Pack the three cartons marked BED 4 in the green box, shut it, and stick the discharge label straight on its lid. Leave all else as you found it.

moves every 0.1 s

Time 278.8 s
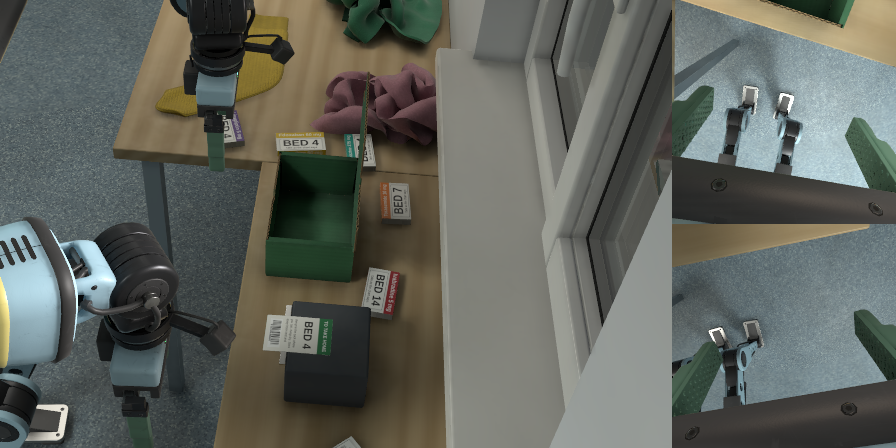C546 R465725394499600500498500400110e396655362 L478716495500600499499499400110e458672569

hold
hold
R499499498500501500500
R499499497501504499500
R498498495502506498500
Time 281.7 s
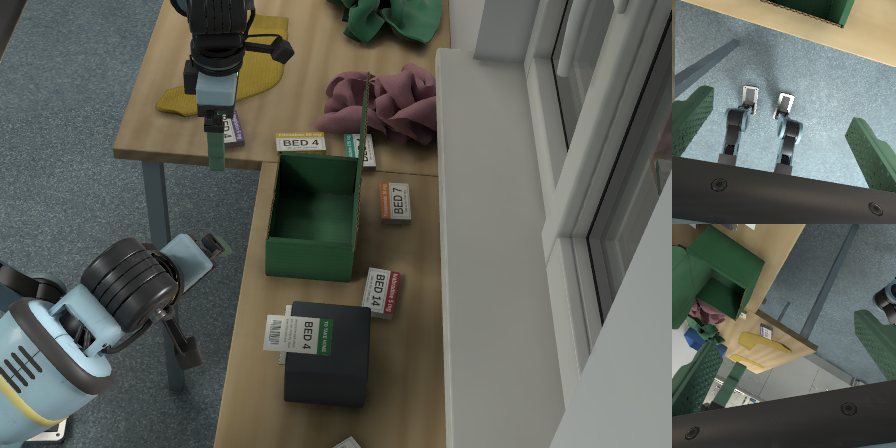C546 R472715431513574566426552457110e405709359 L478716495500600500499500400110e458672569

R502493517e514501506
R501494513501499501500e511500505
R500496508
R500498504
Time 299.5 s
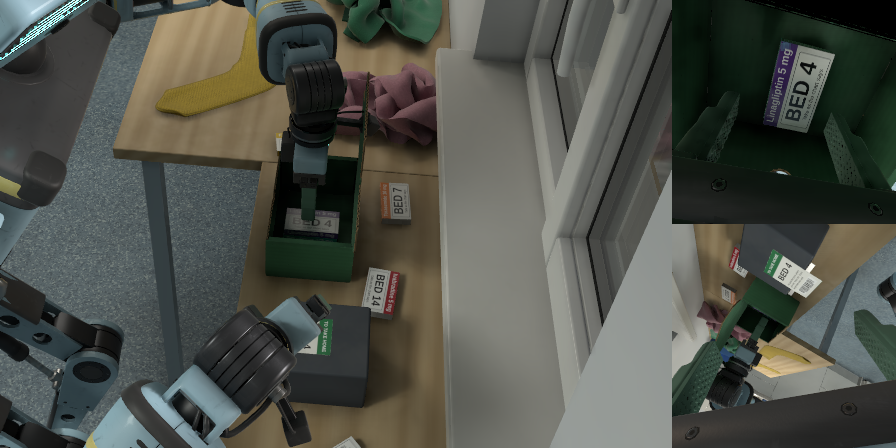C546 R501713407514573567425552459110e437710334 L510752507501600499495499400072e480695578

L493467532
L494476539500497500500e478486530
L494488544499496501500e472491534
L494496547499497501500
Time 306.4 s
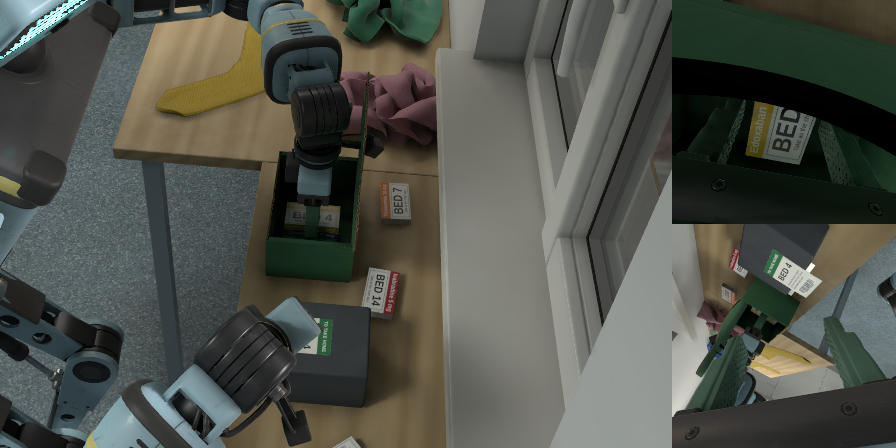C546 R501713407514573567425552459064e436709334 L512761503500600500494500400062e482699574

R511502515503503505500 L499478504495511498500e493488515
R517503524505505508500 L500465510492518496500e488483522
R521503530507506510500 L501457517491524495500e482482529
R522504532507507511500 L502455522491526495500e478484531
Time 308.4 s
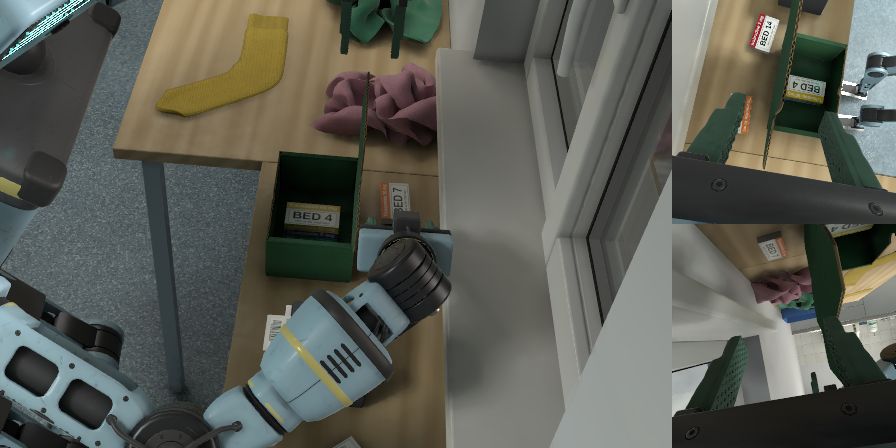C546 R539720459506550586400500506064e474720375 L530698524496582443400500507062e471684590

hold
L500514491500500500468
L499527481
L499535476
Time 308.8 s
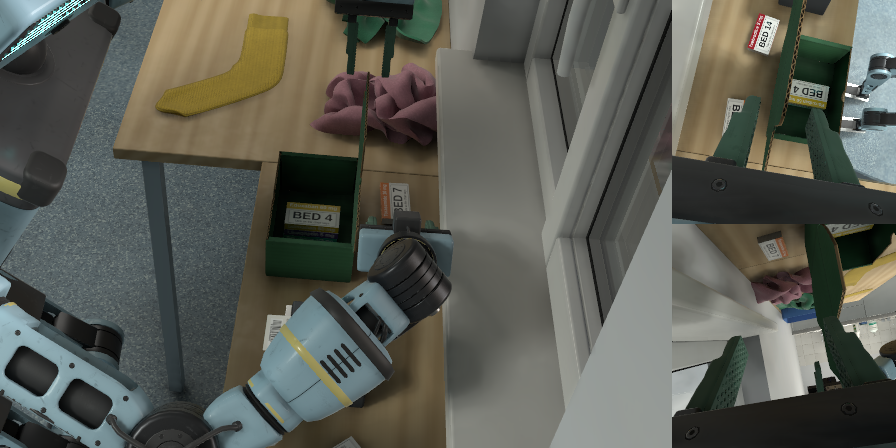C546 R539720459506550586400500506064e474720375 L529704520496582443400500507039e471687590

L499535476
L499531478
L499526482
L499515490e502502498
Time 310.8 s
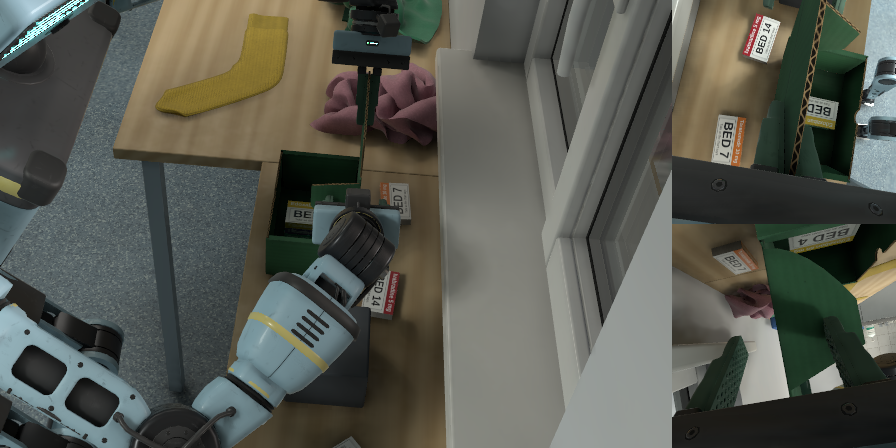C546 R525732480505550586400500506064e472728381 L529719510496582443400500507002e473693588

R502499529
R501500517
hold
hold
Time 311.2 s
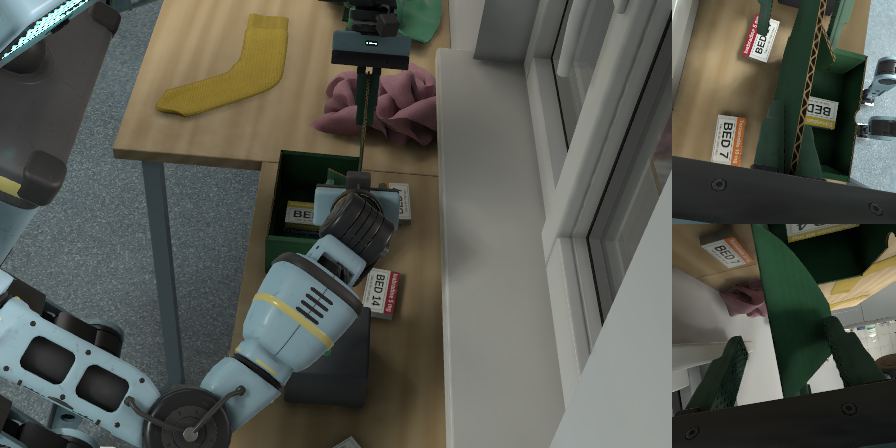C546 R526731488505550586400500506064e475728387 L529719510496582443400500507002e473693588

hold
R501500500501501500460
R501500500500501500460
R501500500500500500460
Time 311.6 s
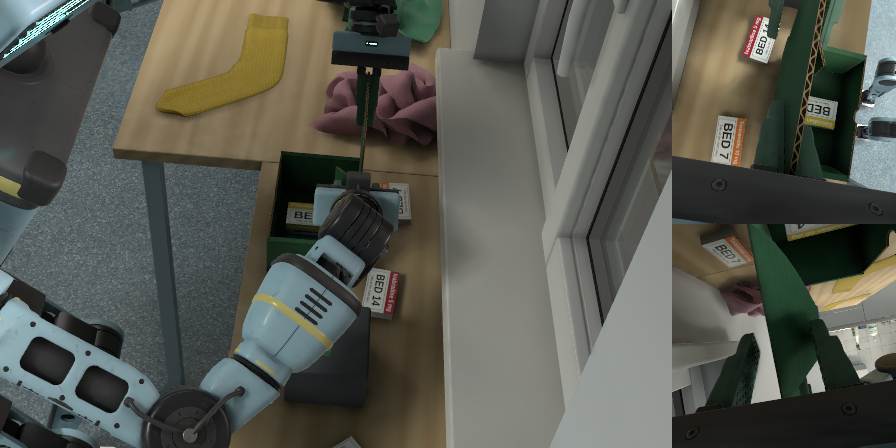C546 R526731489506550586400500507036e474728387 L529719510497582443400501506002e473693588

R500500500500500500460
R500500500500500500471
hold
hold
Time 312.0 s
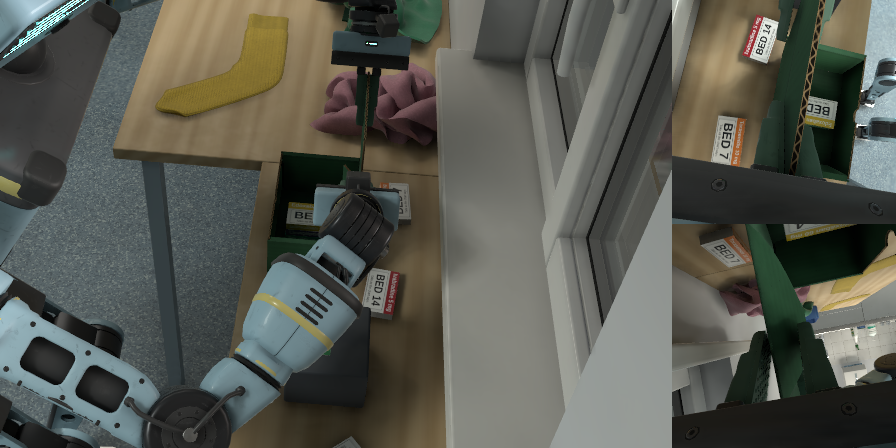C546 R526731489506550586400500506024e474728387 L529719510497582443400501506002e473693588

hold
hold
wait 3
L500500500500499500510
hold
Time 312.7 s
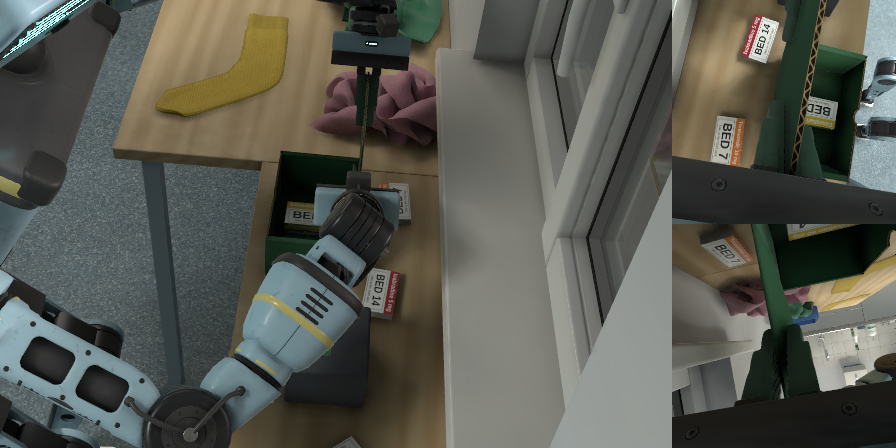C546 R526731489506550586400500506007e474728387 L529719510496582443400500507002e473693588

hold
hold
L501498509
L502496523
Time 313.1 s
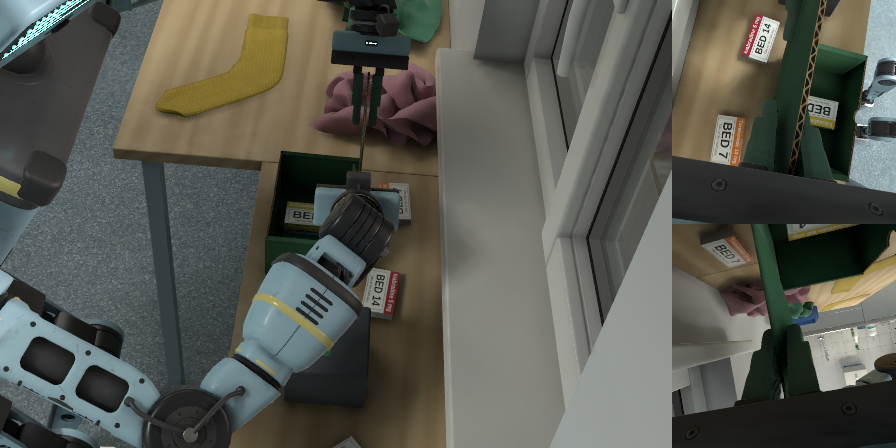C546 R526731488506550586400500506007e474728387 L529718511497582443400500506012e472693589

R500500500 L504494536
L505494543
L513500542
L524510538
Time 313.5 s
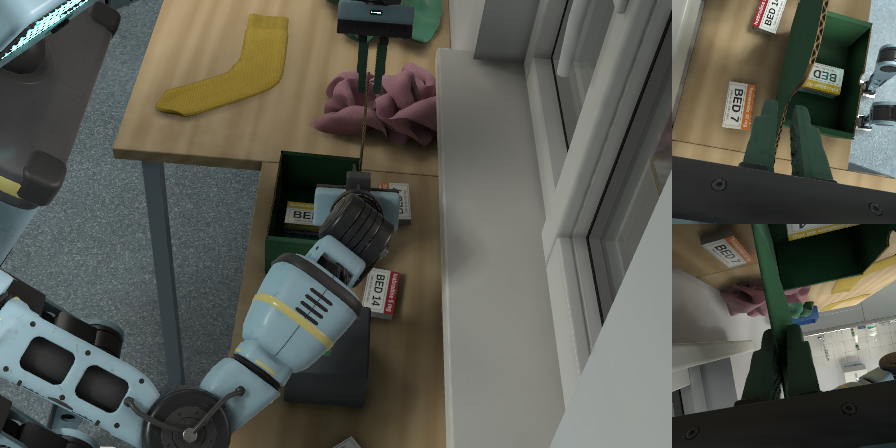C546 R526731489506550586400501506007e474728387 L532717529497582443400500506012e468693593

L524522530e504504496
L514534521e500508500
L498533514500500500500
L482522507
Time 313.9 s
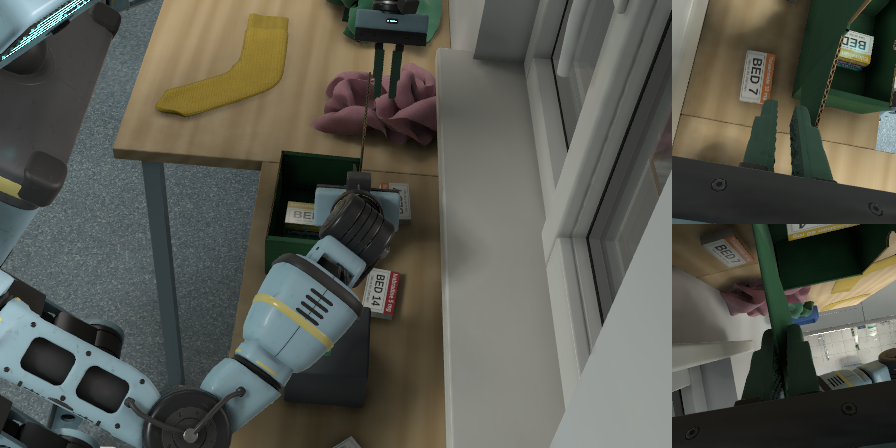C546 R526731488506550586400500506007e474728387 L538729539496582443400500506012e467697594

L472510499
L469502492
L471497485
L475495476
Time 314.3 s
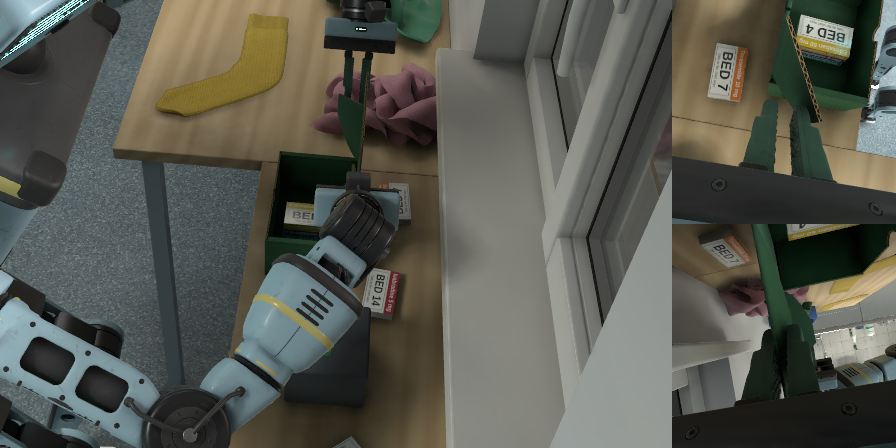C546 R526731488505550586400500505007e474728387 L527731537497582443400500506012e459698601

L481494472
L488495472e503496498
R498501501499501496500 L491497480
R494501501499501489500 L490502491
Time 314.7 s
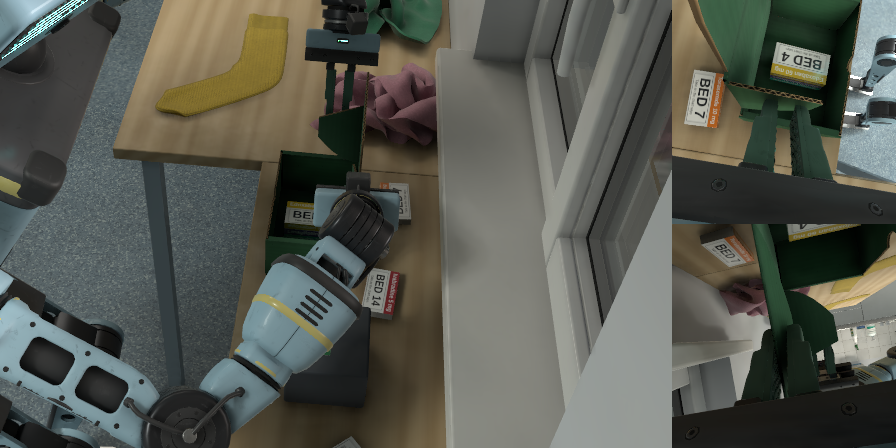C546 R526731488507550586400502506007e474728386 L519729525497582443400500506012e459697601

R489502501499500485500 L488507498
R488502502499500483500 L488509500
R488503502499500482500e492506488 L489509500
R489504502499500483500e492506489 L491509501
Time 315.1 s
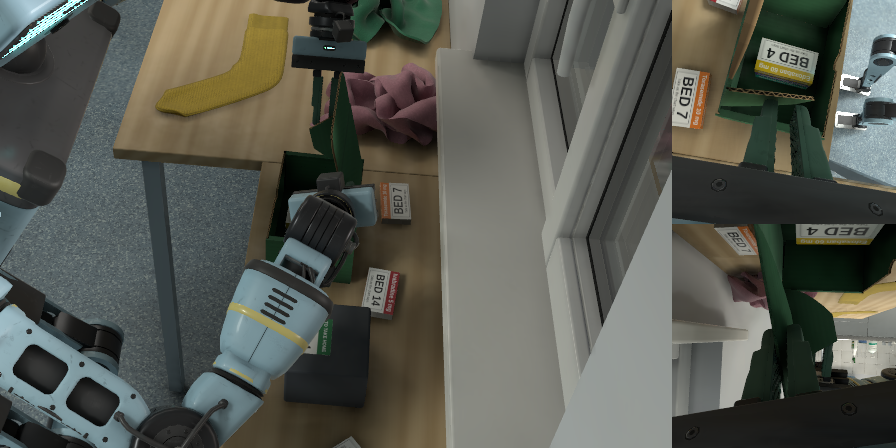C546 R521732489520549585404527507007e471731381 L514732525497582443400500506012e456698603

R489505502499499483500e491508491 L491510501
R489506502499499483500e490510492 L491511500
R490507501499500483500e490511492 L492512500
R490507501499500483500 L493512500
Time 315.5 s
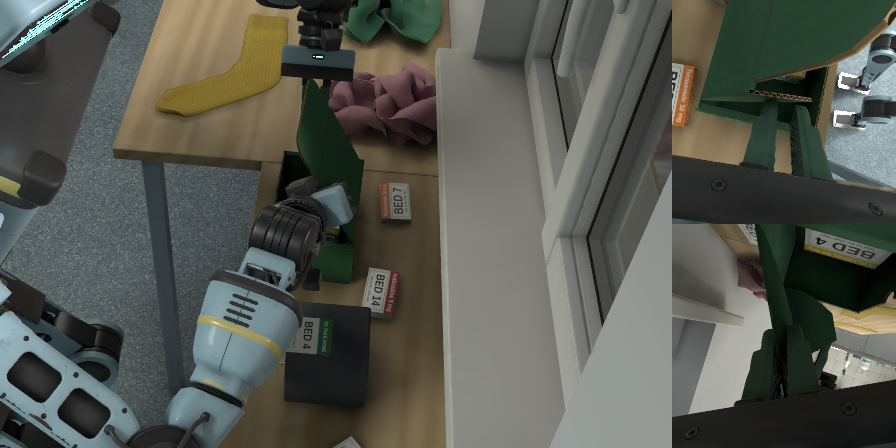C546 R516734489531543584414551506007e467735377 L510737525496582443400500506012e452699605

R491508501499500483500 L494512500
R491508501499500483500 L494512500
R493507501500500487500 L495504506
L498488517500500499500
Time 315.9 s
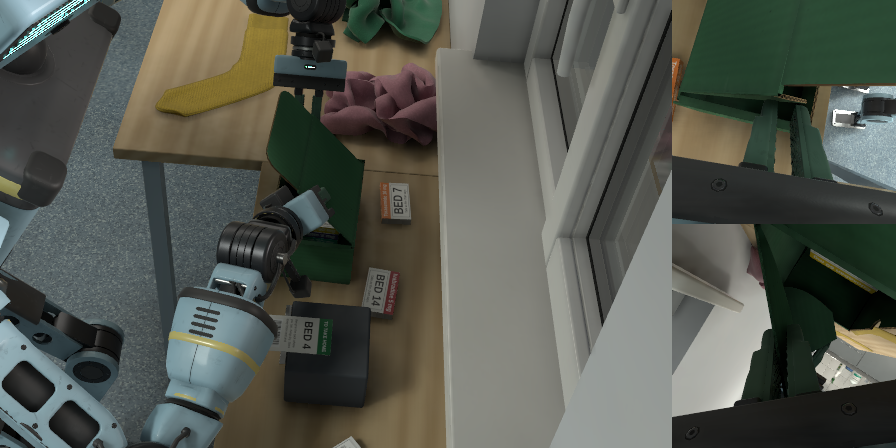C546 R513737489541536584429570505007e462741376 L508741526496582443400500506012e450700606

R500501501500500499500 L499470518501500496500
L499457508502500491500
L498453495503500488500
L497456485503499487500e503484499
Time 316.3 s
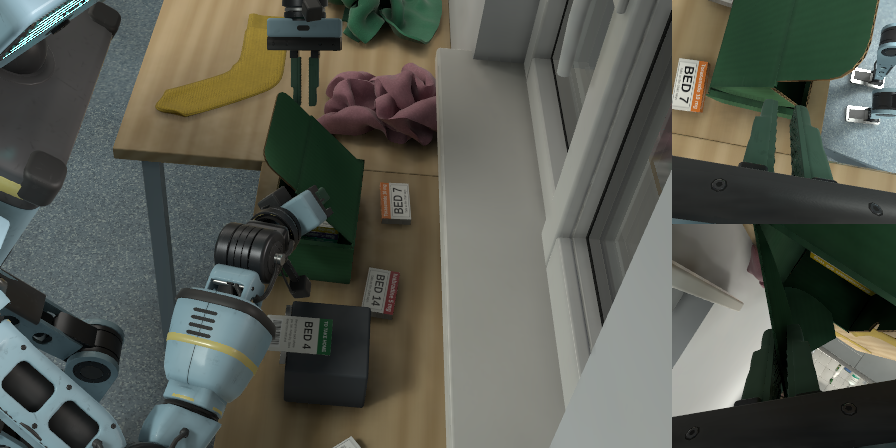C546 R513737489541536584429571505007e462741376 L507724530506583445401512506012e446695609

L495466473502499489500
L492480460502500491500
L488491453502500492500
L486497455501499493500
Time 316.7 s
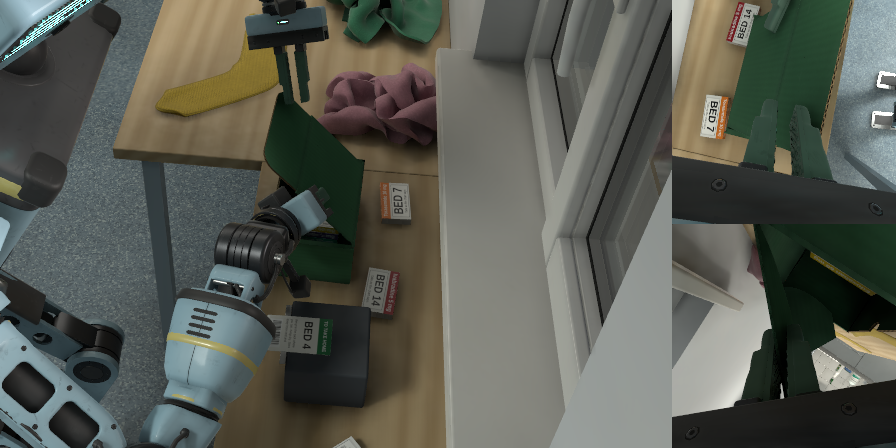C546 R513737489541536584429571505007e462741376 L504714514519583448404526506012e454691605

L483506467500500495500
L479518485500500498500
L479528498
L484533501e487508508
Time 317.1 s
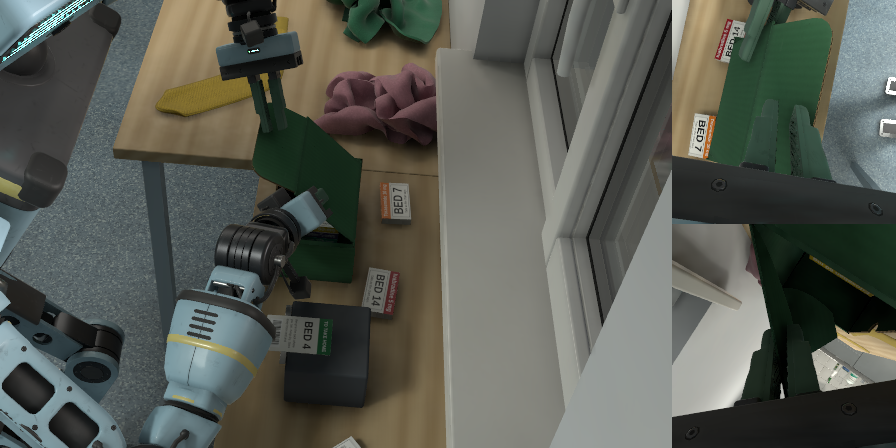C546 R512738489540536584430571504007e462741376 L496720505524582448405531506011e456694604

L494536501
L505536500
L514532499
R501498500 L520525499
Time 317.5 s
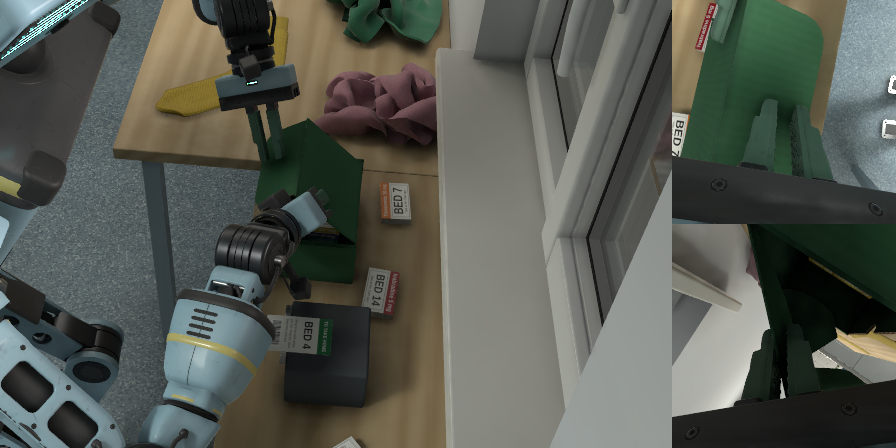C546 R513738489541536584430571504007e461741376 L497734505524582448405531506013e454698604

R499499500501500498500 L517520500
R496501501501500493500 L507515501
R493504501500500489500 L499511501
R493506501500499487500 L495510501
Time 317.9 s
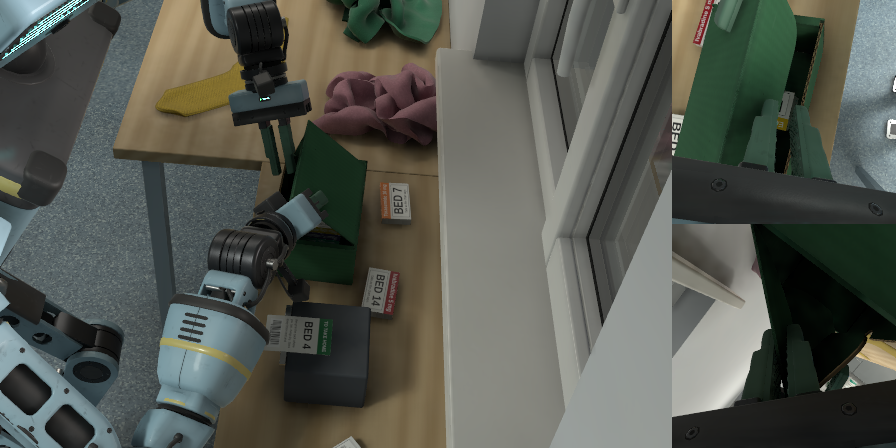C546 R512739489545532583437577504007e459744376 L500740505523582448405531506012e455701603

R494507501500499487500 L495510501
R494508501500499487500e489509498 L495509501
R494509501500499488500 L495509501
R494509501499499488500 L495508501
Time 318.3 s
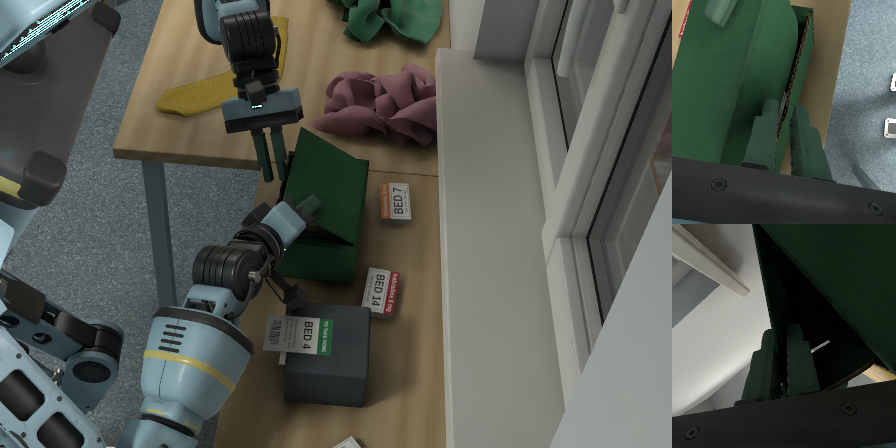C546 R510741489550523583453588504007e454748375 L497744505523583448405530506012e453702604

R495508501499499490500 L494499501
L495482501500500499500
R499503500 L499473501
L507472500e506487498
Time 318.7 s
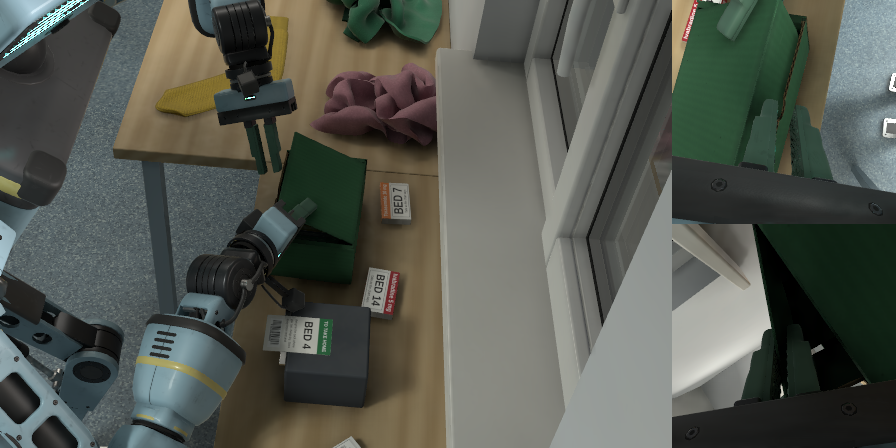C546 R509743490551520583461592502007e451750375 L495738505524582448405531506012e453700605

L518480499
L530492497
R500501500 L529503498
L517510499
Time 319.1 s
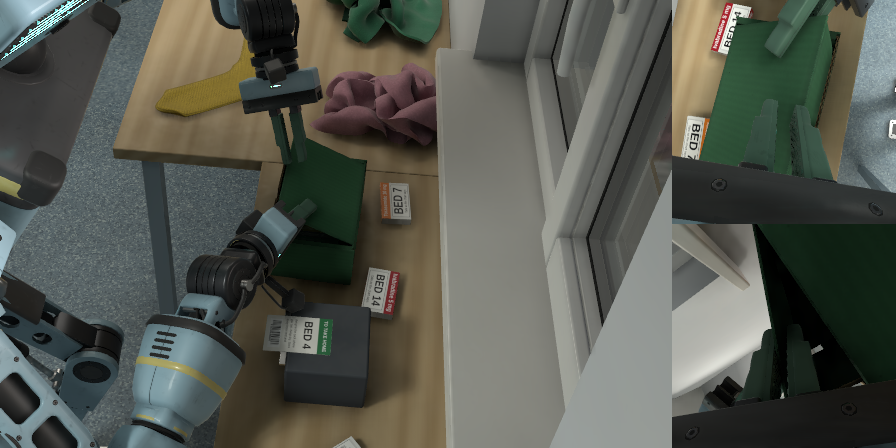C546 R509743490551520583461592502007e451750375 L505733505523582448405531506012e458699601

L507511500
hold
hold
hold
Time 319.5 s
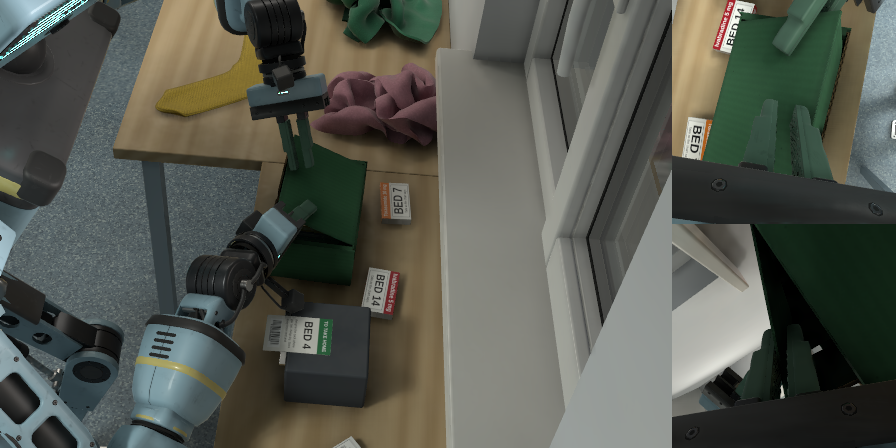C546 R509744490552520583461592502007e451750375 L507736504523582448405531506013e459700601

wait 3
R500498500
hold
hold
R499498500
hold
R499498501501500500521
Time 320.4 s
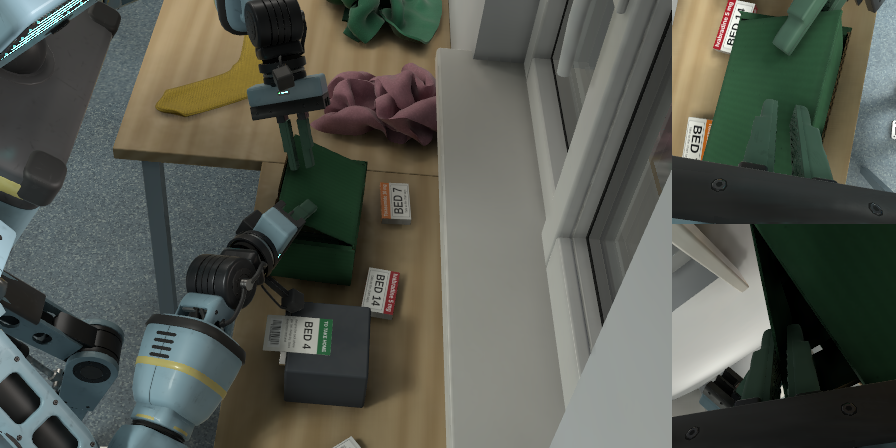C546 R509744490552521583461592502007e451750375 L507736505523582448405531506012e459700601

hold
R500500500
hold
R499499495
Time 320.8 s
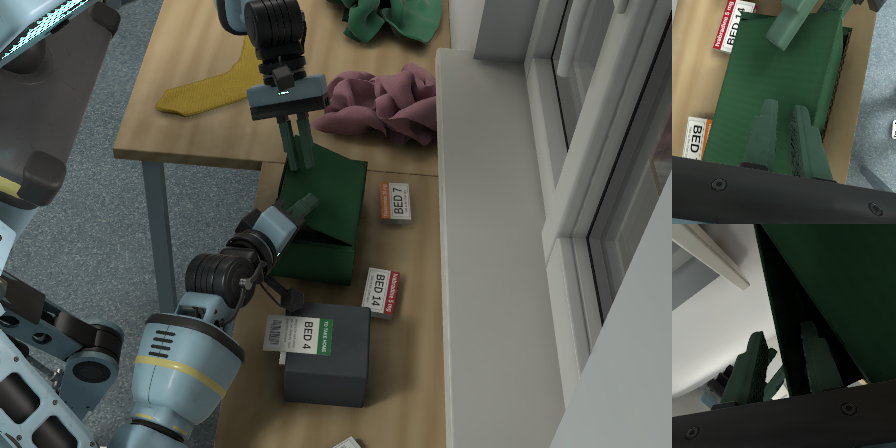C546 R509743490552520583461592502028e451750375 L507736505523582448405531506012e459700601

R494495487
R489493481
R487493478
R487494479e489492477 L498505500
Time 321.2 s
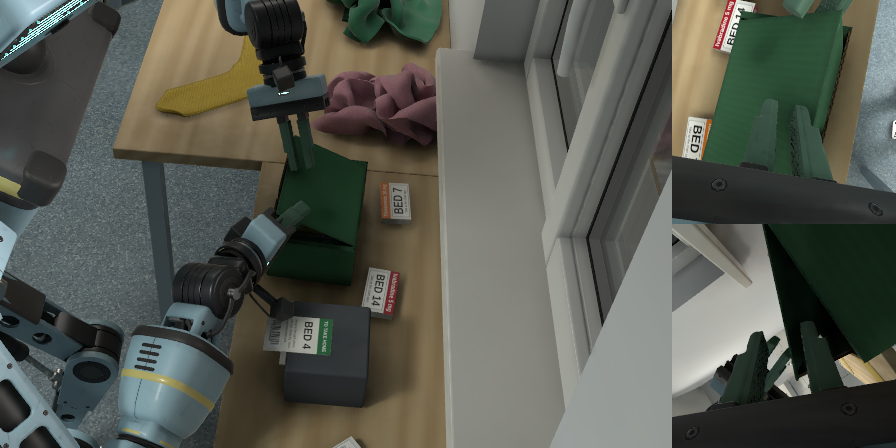C546 R505741482552520583461592502028e447749368 L507736505523582448405531506012e459700601

R488495482e490492479 L494513500
R490498479501499498500 L492519501
R492499471502498493500 L493521501
R493499462502497490500 L495519500
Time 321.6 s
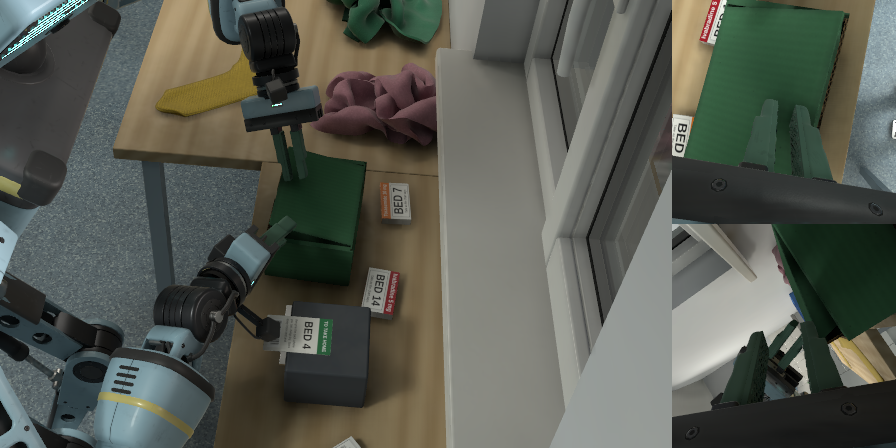C546 R500739472551516584465594503028e441745357 L505743505524582448405531506012e457703602

R492499457502495489500 L497515499
R491498455502495489500 L498509500
R491498453502495489500 L499504500
R491500453500494490500
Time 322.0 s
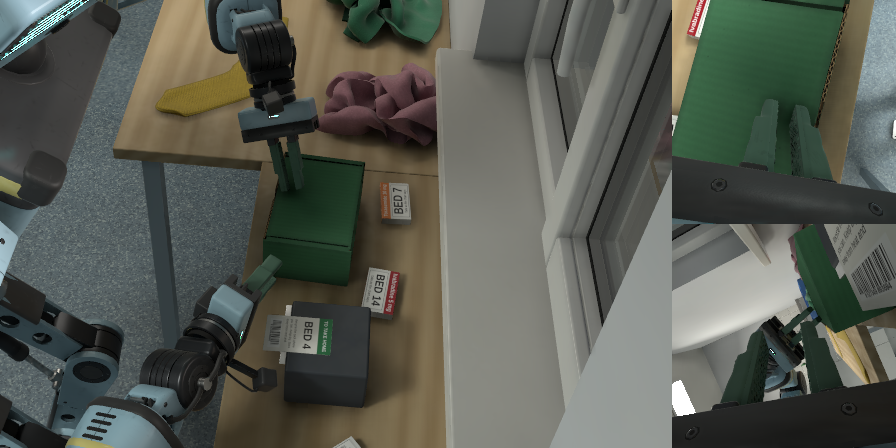C546 R497738455548507587479598504028e430728339 L504747505524582448405531506012e456704602

R492500453498494491500e483449472
R492502453497493492500e482455479
R492506454495492494500
R494508458494493495500
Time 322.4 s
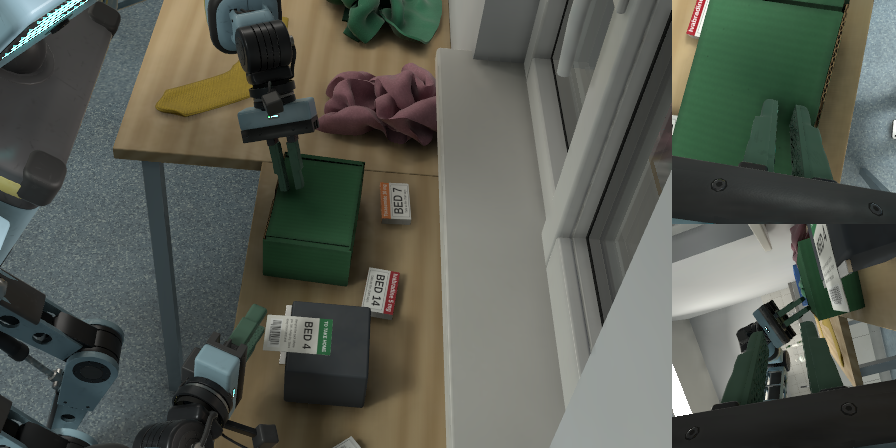C546 R493739434540504591492600499028e422708329 L503747505524582449405531506012e456704602

R496510465494494496500
R498508477496495497500
R500504490
hold
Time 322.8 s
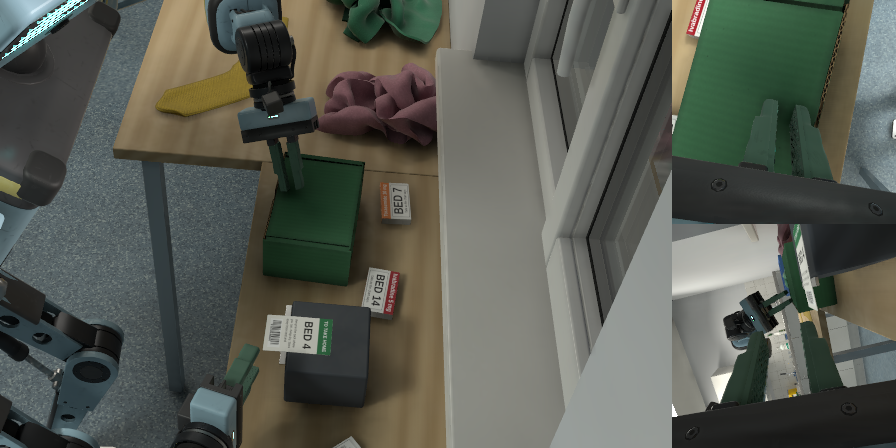C546 R491742420533509594497600492028e418704327 L503747505524582449405531506012e456704602

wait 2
R500500500
hold
R501501500
hold
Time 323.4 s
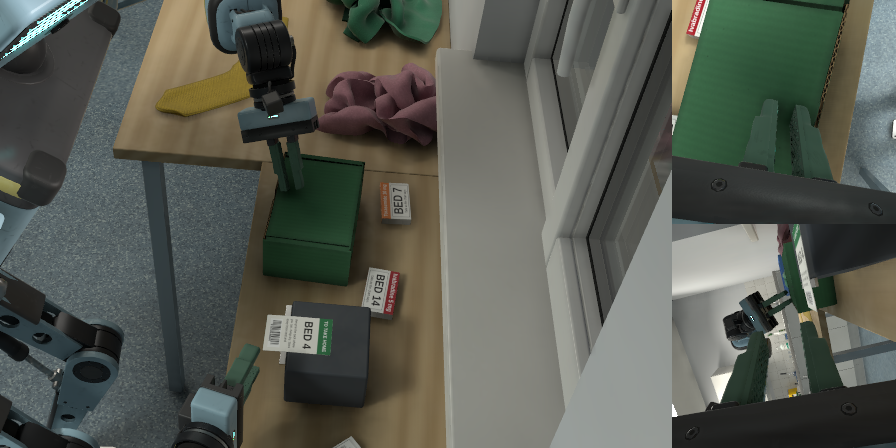C546 R492743421533509594497600492028e418704327 L503747505524582449405531506013e456704602

hold
hold
R503512508 L502486499501500501500
R506524516 L505474497503500502500
R508522521 L513475492507501506500e527485482
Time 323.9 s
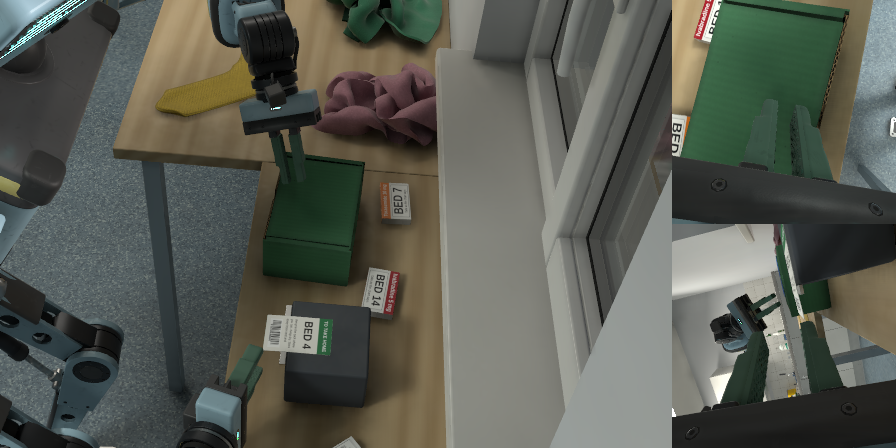C546 R492746423533509594497600492028e422708329 L504743505523583449405530506012e458702601

R509513523 L519484488511501509500
R509506523 L522488486513501511500
R508503521 L522489486513501511500
R504501513 L520489486513501510500
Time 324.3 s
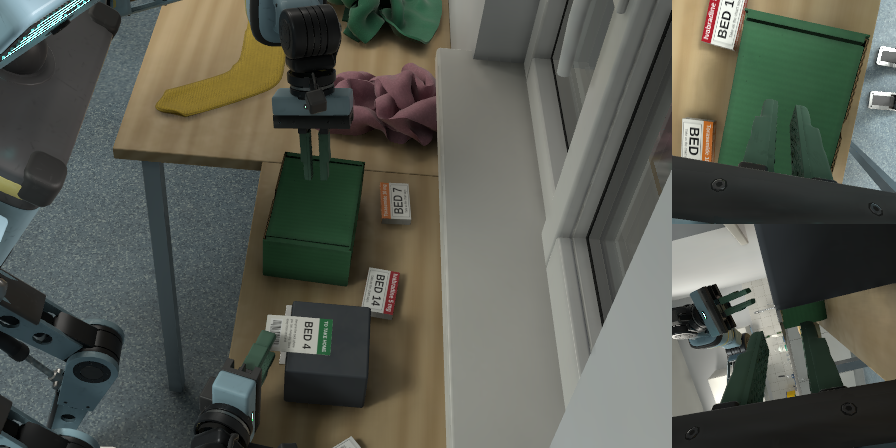C546 R496751433533508594497600492028e429715333 L512736499510593463402515512012e475696585

R501500504 L517491488511501508500
L510494493506500504500
L503498498502500501500
L500500501
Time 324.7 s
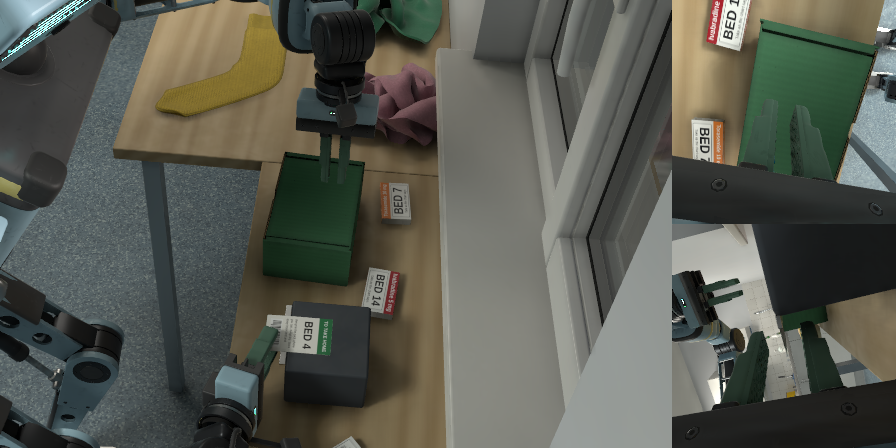C546 R497752435533509594497600492028e430715333 L518733495500597476401503514012e482693575

hold
hold
hold
R500500500500500500472
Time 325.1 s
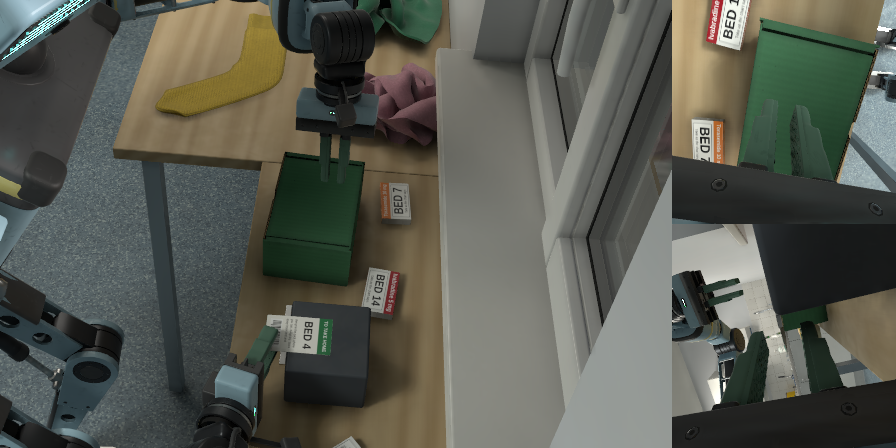C546 R497752435533509594497600492028e430715333 L518733495500597475401504514012e482693576

hold
hold
hold
hold
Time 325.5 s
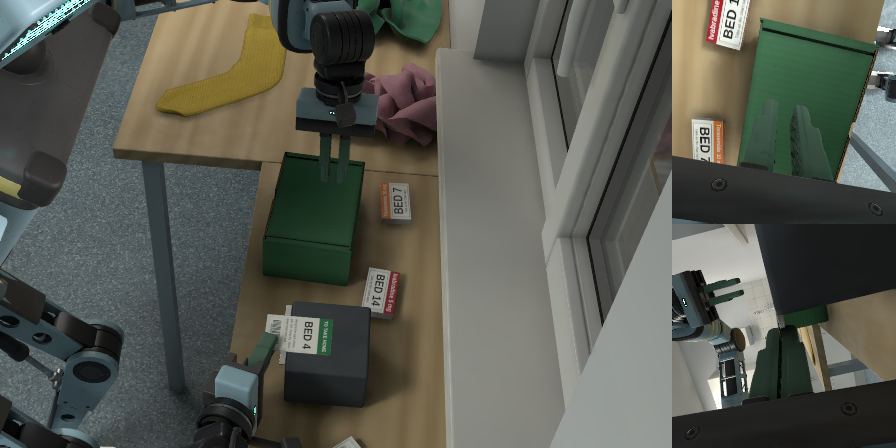C546 R497751435533508594497600492000e430715333 L518733495500597475401504514012e482693576

hold
R498495501
R493483502
R491474512501500499500
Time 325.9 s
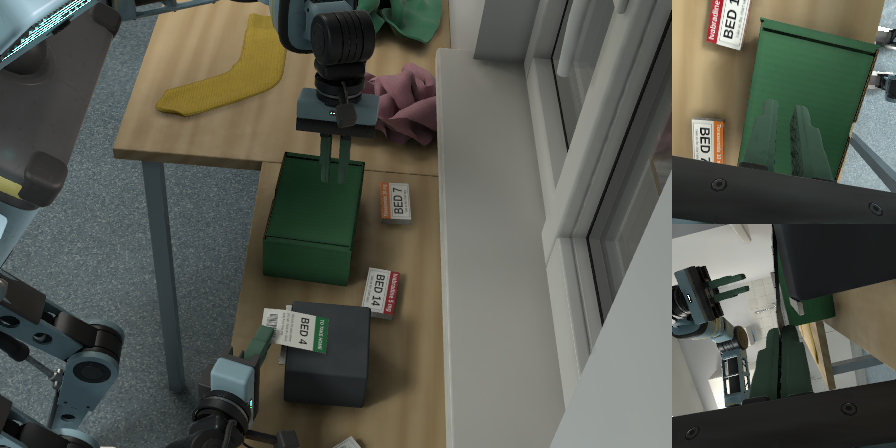C546 R496748435533509594497600492000e429713332 L518733495500597475401504514012e482693576

R496475528501500497500
R502482542502500497500
R505489549
R506495550501501499500
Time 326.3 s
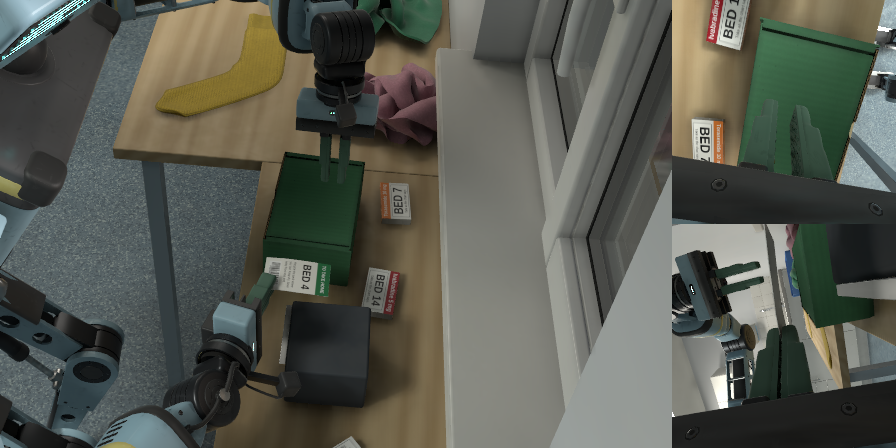C546 R496740455533505594501600494000e437719337 L518733495500597475401504514012e482693576

R505497550501501500500
R505499550501502501500
R506499550
R506499550500502501500
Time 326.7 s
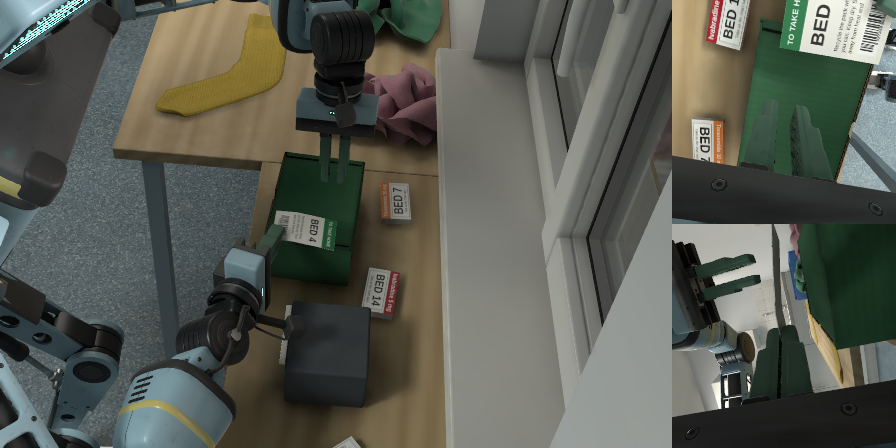C546 R499739477535505593500600495000e449732352 L518733495500597475401504514012e482693576

R506499550500503501500
R505500544500503501500
R504500536500502501500e513515534
R503500523e509507522
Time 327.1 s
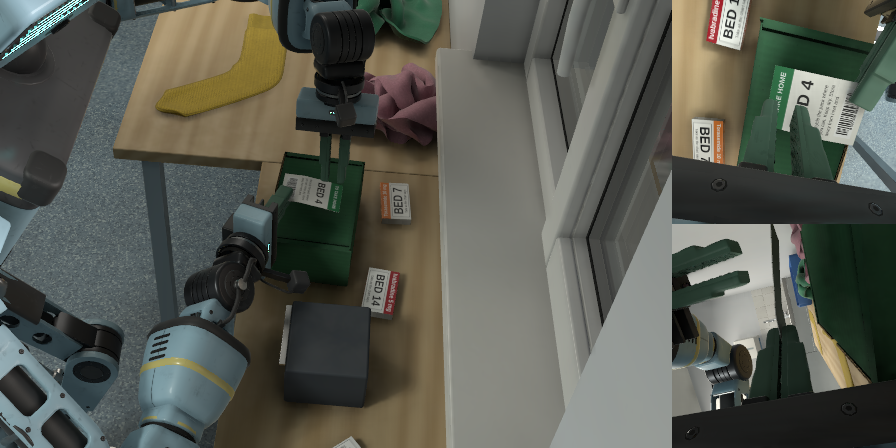C546 R501739495538505592498600495000e457741369 L518733495500597475401504514012e482693576

R501500509e503503509
Re500501501
hold
hold
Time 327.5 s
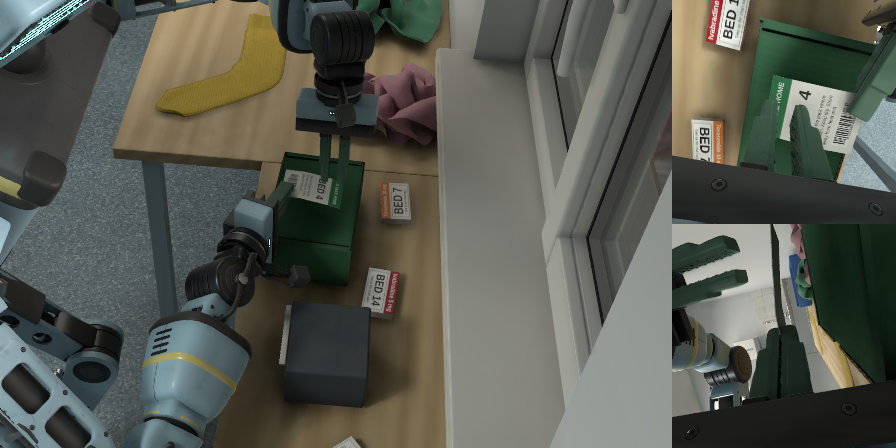C546 R501739496538505592498600495000e458742372 L518733495500597475401504514012e482693576

R500511500498500501500 L500511500
R500520500497500502500 L500523500
R500516500498500501500 L501528499500499500500
R501506500499500500500 L501525499
